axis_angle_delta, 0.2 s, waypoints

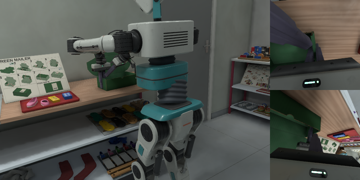R 465 127 965, 66 38 -65, -49 87 1, 0. L 521 142 874, 2 1 -100, 1 100 1, 9. Base. Camera -816 770 1253, 80 -54 -28, -57 -82 -6

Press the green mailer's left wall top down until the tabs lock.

right position: 0.5 1.5 -0.5; rotation: 0.55 -0.70 0.45 0.6
left position: -0.1 0.1 -0.4; rotation: 0.68 0.70 0.22 1.6; gripper: 0.4
base: 0.0 0.0 0.0
